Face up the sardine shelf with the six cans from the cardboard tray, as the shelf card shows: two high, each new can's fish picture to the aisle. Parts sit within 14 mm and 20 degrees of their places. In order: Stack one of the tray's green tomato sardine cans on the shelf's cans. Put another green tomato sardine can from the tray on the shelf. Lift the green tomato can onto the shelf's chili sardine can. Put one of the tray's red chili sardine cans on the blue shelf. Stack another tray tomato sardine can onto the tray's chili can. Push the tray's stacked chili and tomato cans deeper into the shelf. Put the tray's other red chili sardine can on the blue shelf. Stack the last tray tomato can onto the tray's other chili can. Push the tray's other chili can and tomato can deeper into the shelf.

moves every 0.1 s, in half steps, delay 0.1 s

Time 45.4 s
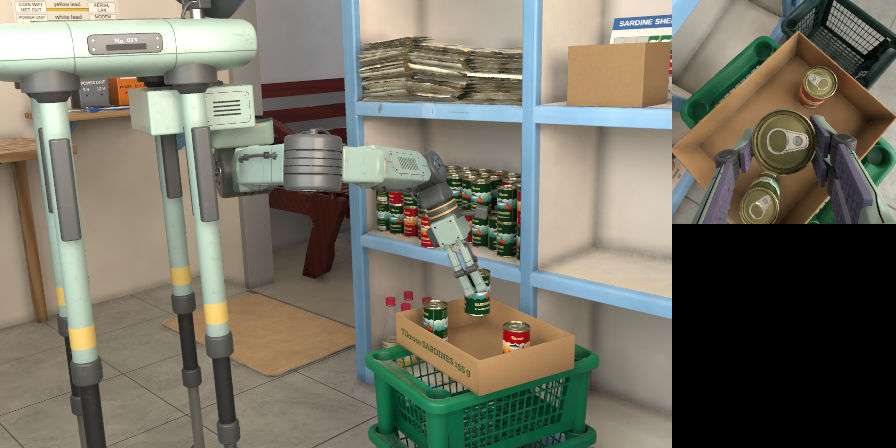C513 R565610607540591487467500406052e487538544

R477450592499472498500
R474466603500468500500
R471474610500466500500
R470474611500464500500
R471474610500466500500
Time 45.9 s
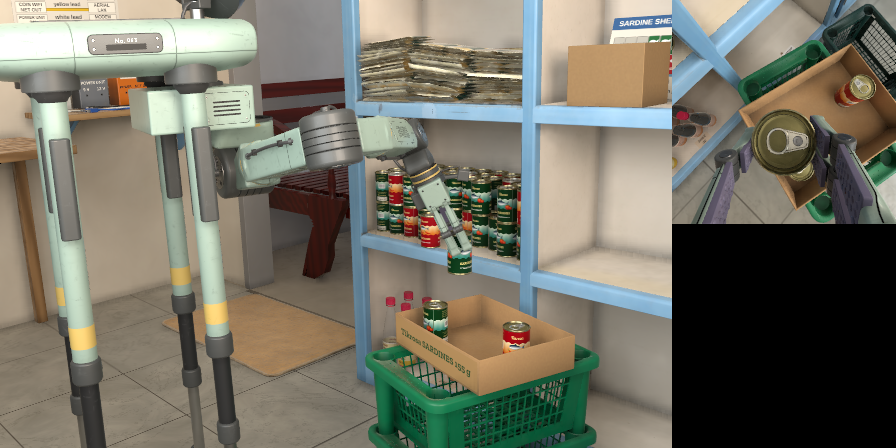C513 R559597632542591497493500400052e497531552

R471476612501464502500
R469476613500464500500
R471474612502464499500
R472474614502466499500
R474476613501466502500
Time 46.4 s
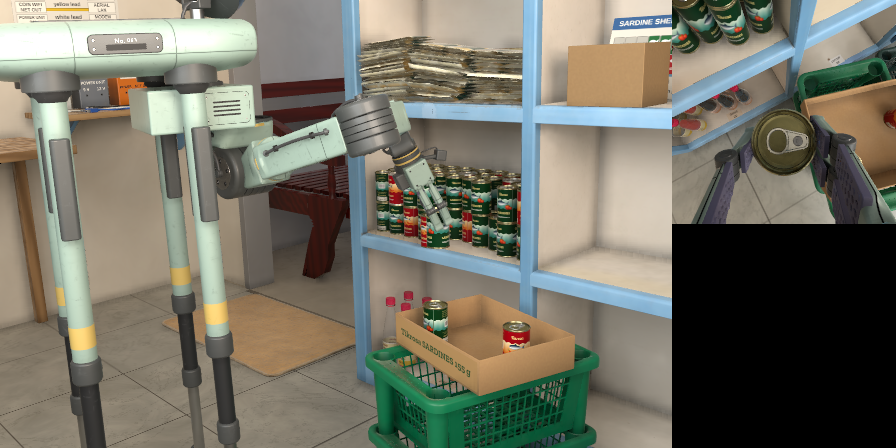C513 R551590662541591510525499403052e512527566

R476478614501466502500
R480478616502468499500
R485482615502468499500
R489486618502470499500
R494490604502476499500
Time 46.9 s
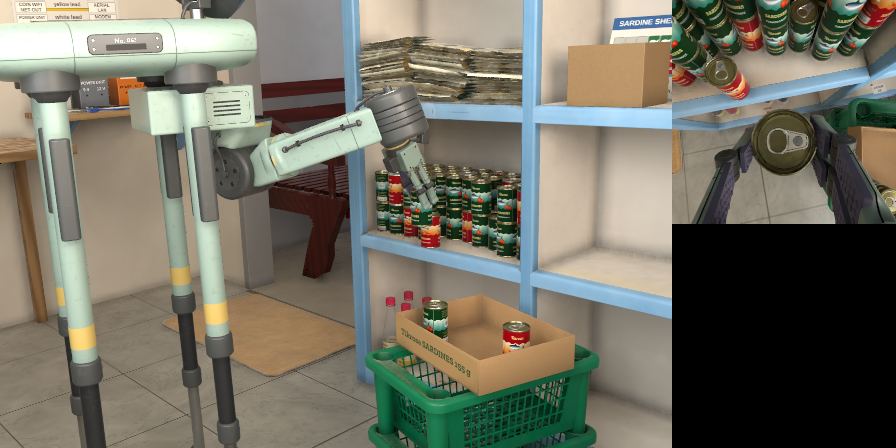C513 R546584696535591523555500417052e529525594

R498492592502480499500
R503496570502484499500
R504500546500490500500
R504498521
R502498506
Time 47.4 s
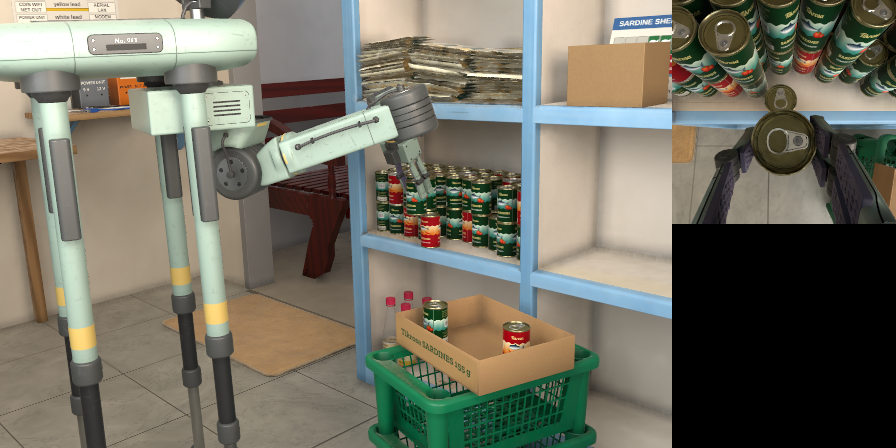C513 R546583715531591528567500426052e533526607

R502500499502500499500
hold
hold
R512500511
R526502526
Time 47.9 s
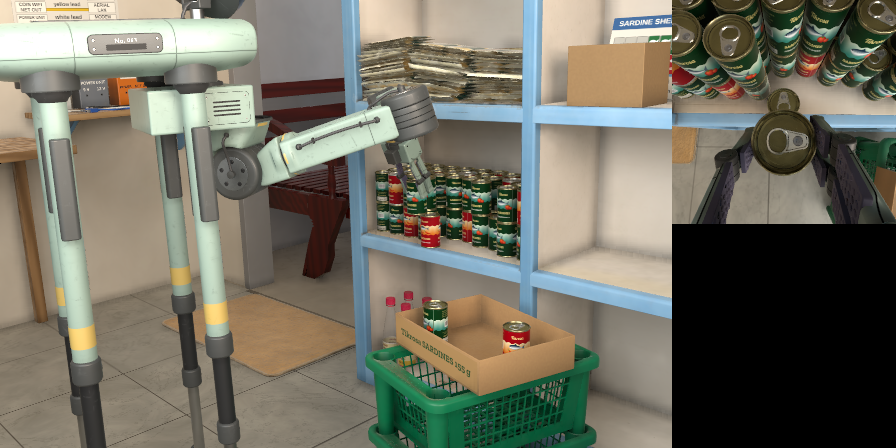C513 R546583716532591528567500426052e533527608

R537506535
R541508537
R534512533
R521516522500500500510
R511510510
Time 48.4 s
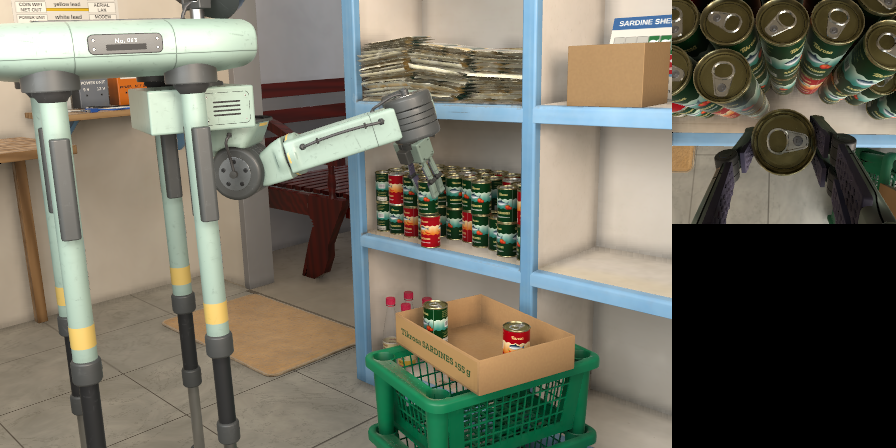C513 R555585724531591528567500426052e535529616

hold
hold
hold
hold
R487498487
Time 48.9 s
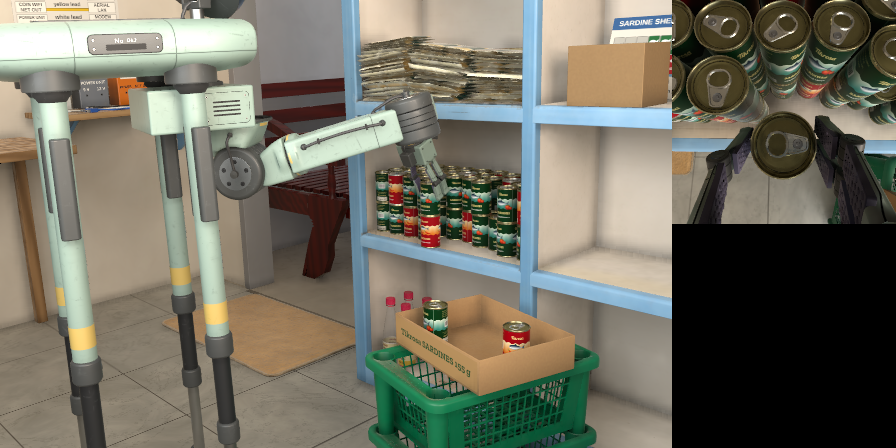C513 R557587725531591528567500426062e535530617

R471498474
R455500458502502499500
R449506452502502499491
R456526459502506496500
R469552470506512494481
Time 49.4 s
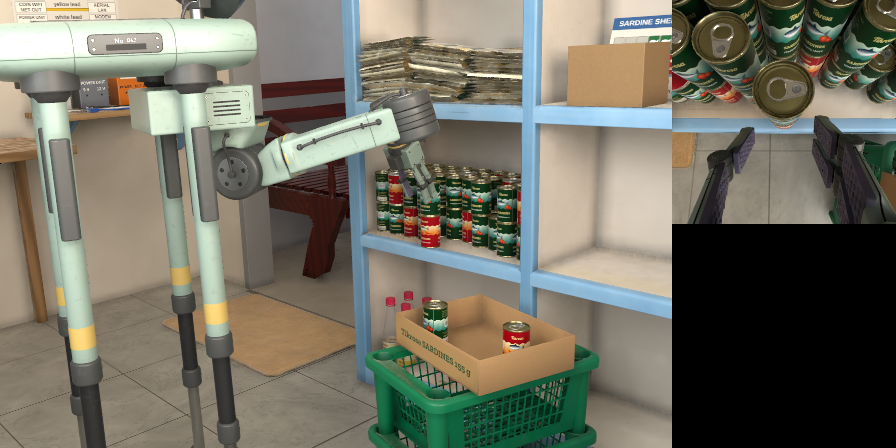C513 R547587716533590529566500425059e534528609

R481574486508516490500
R490582492510518489486
R493582497510516489500
R497578499508516490491
R508568512504512492500
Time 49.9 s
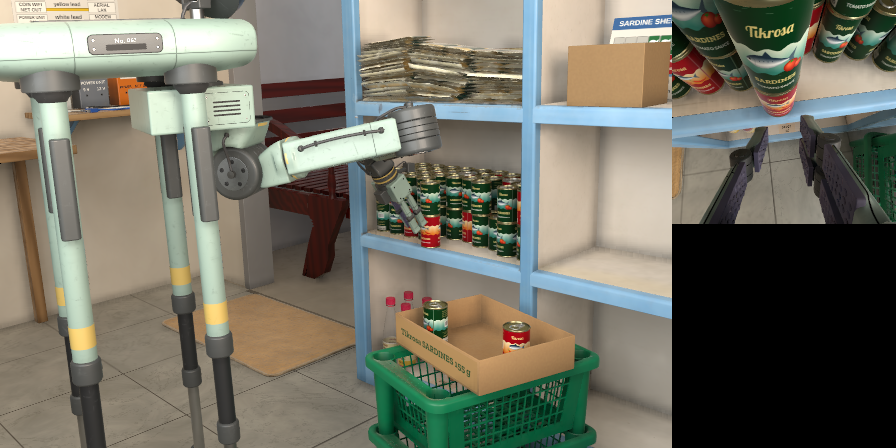C513 R543610713547583530553500415030e536538610

R520550520501508494500
R524528522
R523510521
R523500521
R524500522
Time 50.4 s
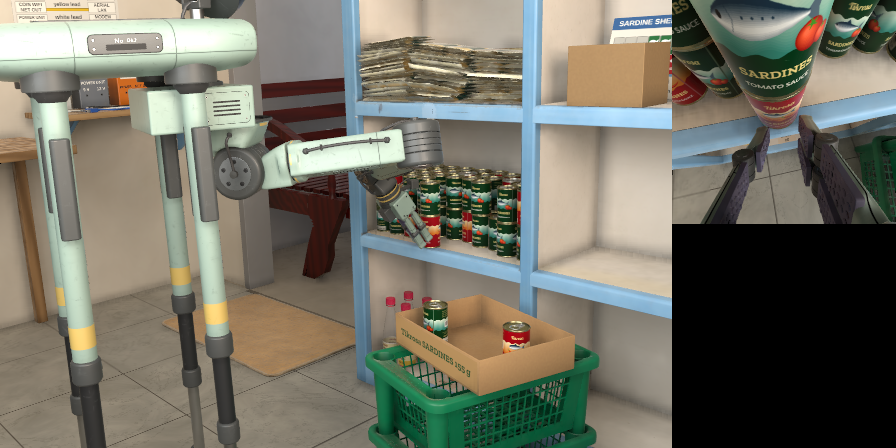C513 R548617718550582528550500413030e538543615

R526500526502500499500
R528500527e500496519
R526500526e501498516
R525500524
R520498520
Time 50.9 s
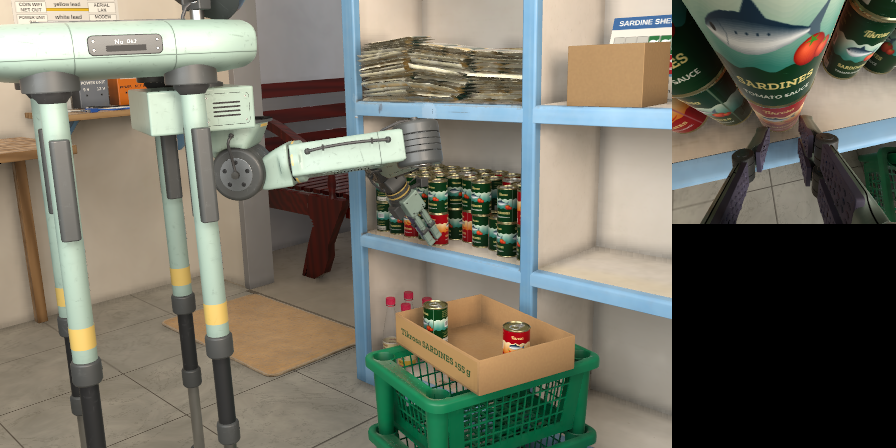C513 R555617724550582529550500413030e538543620

R513500513
R507500507
hold
R500500500
hold
R496500498
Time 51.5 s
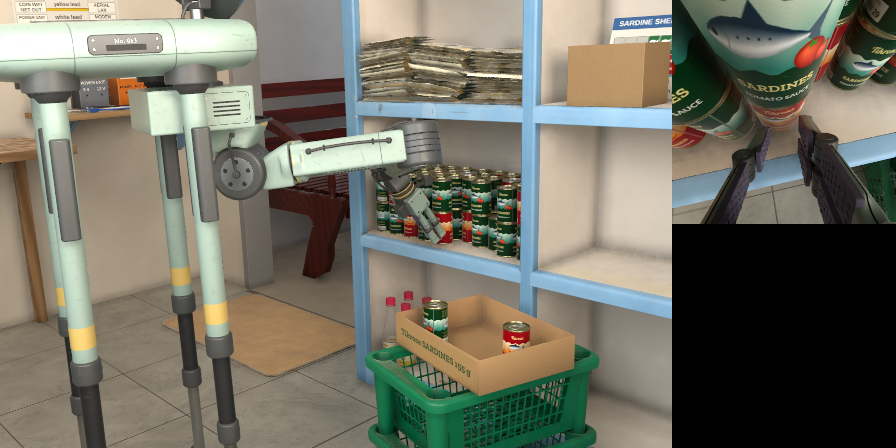C513 R558617727550582529550500413030e538544622

R487496487
R474490474
R454482456
R443478442
R447476427498496501500e489468433
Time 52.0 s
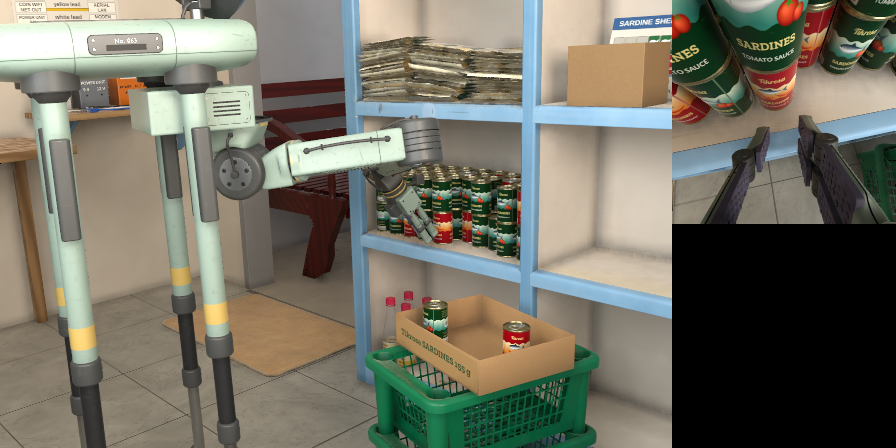C513 R548613718550582529550500413030e537541615

R463482414498490501505
R492492405498484504500
R516500396498478504509
R531502394498476504500e442478364
R538504387498474504504e426470365
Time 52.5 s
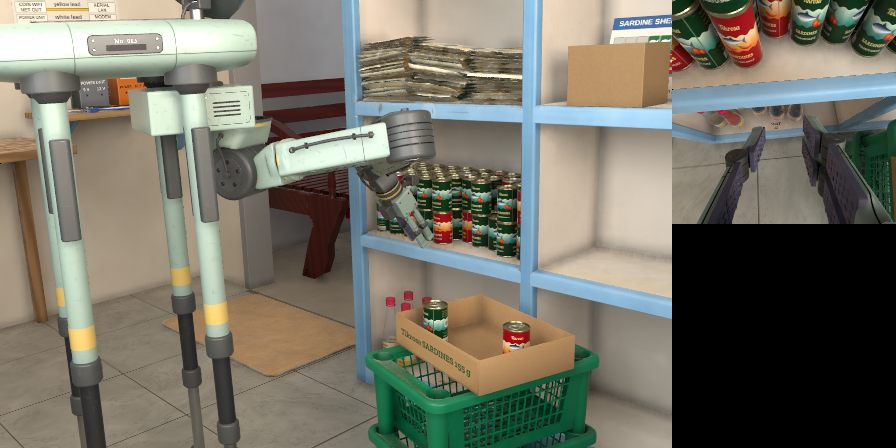C513 R546611696544583534561500421039e531537592

R540504385496472505500
R538506387495472503505
R538504387497474502500
R538504387497474502504
R540504385497472502500
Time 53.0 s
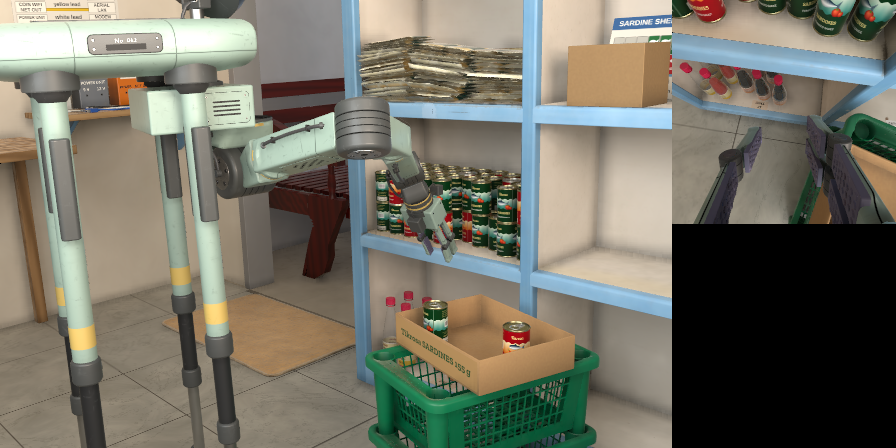C513 R555612665532585542579500438048e509528562

R541504387497472502505
R540506385495472503500
R538506387494470502505
R536504388496470501500
R536506388496472501504
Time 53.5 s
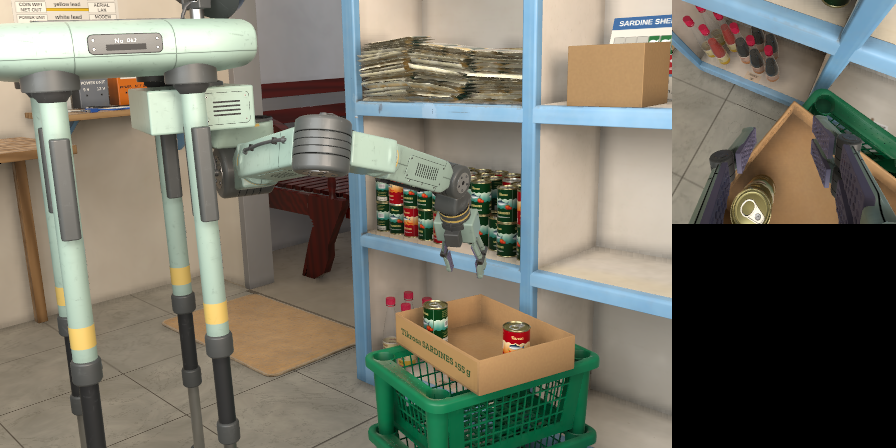C513 R565613634520587545592500460059e491533548

R537506389496472501500
R538508387494472502504
R539510388494472502500
R537514392496472501500
R535518400494474499500
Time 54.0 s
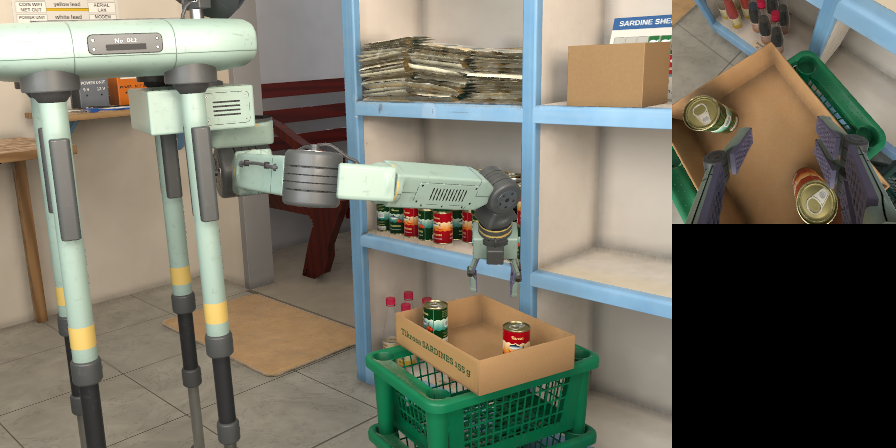C513 R575615604507589546599501484066e487546543

R531522413494478499500
R522520435496484501500
R516516459496490501500
R509508477
R504502495499498498500
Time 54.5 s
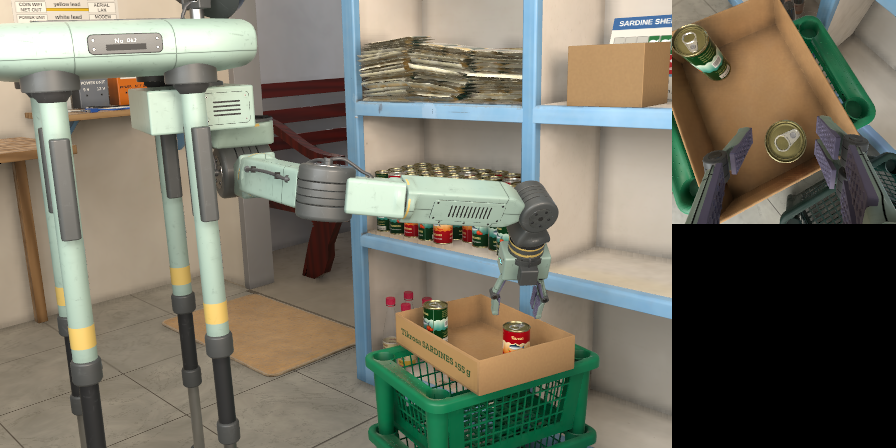C513 R581620585500590544600501499066e492552545

R500500500
hold
R500504500
R500518500
R501536502
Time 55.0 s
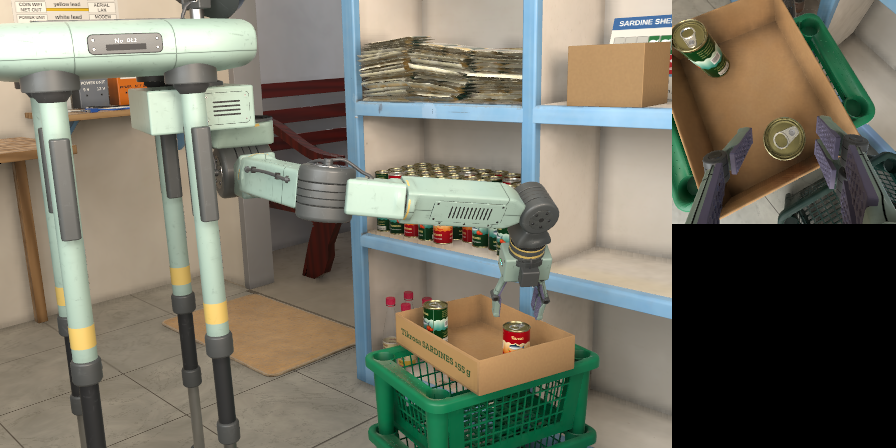C513 R581620585500590544600500500066e492552545

R501554502
R500562500
R499552498
R500532500499500498477
R500516500
